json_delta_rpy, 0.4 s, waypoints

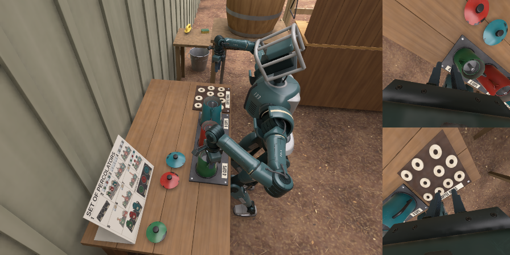R 329 -430 221, -1 0 -100, -39 -92 1, 26. L 332 392 222, 3 0 -100, 36 -93 1, 24. Base. Camera 347 1012 1103, 8 -69 -72, -99 -12 0

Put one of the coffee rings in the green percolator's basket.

{"right": {"position": {"x": 0.0, "y": 0.0, "z": -0.1}}, "left": {"position": {"x": -1.5, "y": 37.2, "z": 0.2}, "rotation": {"roll": -0.1, "pitch": 1.4, "yaw": 0.0}, "grip": 0.22}, "base": {"forward": 0.0, "left": -0.1, "turn_left": 0.0}}
